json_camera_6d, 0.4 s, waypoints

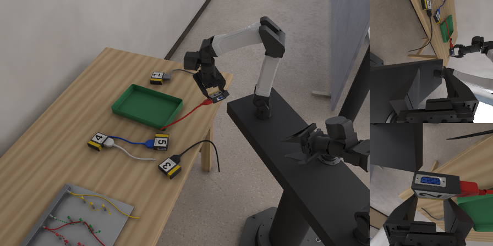R 130 -125 1431, 12 43 89, -90 43 -9, 60. L 341 86 1096, -55 -6 83, -35 -89 -30, 58. Camera 1096, -4 -68 -73
{"right": {"position": [0.130, -0.125, 1.431], "rotation": [0.426, 0.791, -0.438, -0.897, 0.432, -0.093], "gripper": 0.060}, "left": {"position": [0.341, 0.086, 1.096], "rotation": [-0.755, 0.458, -0.469, -0.354, -0.887, -0.296], "gripper": 0.058}}

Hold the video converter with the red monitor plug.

{"right": {"position": [0.178, -0.048, 1.364], "rotation": [0.630, 0.438, -0.641, -0.746, 0.570, -0.343], "gripper": 0.050}, "left": {"position": [0.355, 0.063, 1.091], "rotation": [-0.822, 0.383, -0.422, -0.246, -0.907, -0.343], "gripper": 0.058}}
